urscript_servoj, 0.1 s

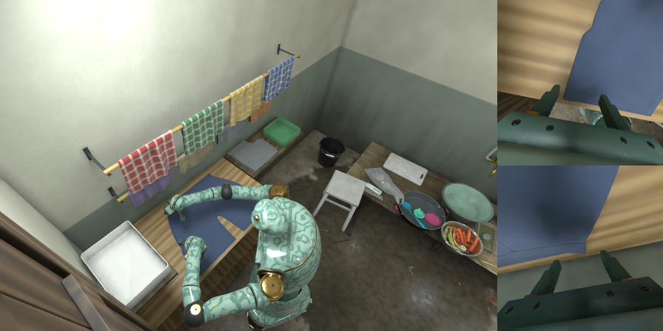R joints 83 11 -53 65 66 -120 107, 721 -170 892, 45 -28 -85, 53 85 0, 74. L joints 112 33 -98 111 119 -94 75, 490 97 892, 9 -7 -99, -53 -85 1, 73. Torso joints 214. Base. Camera 195 580 2275, 7 -64 -76, -99 -15 4
servoj([1.4441, 0.1918, -0.9170, 1.1352, 1.1467, -2.0892, 1.8679]) # right
rq_move(83) # right
servoj([1.9598, 0.5720, -1.7160, 1.9449, 2.0833, -1.6484, 1.3126]) # left
rq_move(86) # left
set_torso([0.214])
set_base([0.000, 0.000, 0.0000])

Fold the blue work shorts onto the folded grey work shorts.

servoj([1.4443, 0.1882, -0.9348, 1.0554, 1.0918, -1.9826, 1.7992]) # right
rq_move(116) # right
servoj([1.9200, 0.5659, -1.7261, 1.9326, 2.0436, -1.6322, 1.2946]) # left
rq_move(120) # left
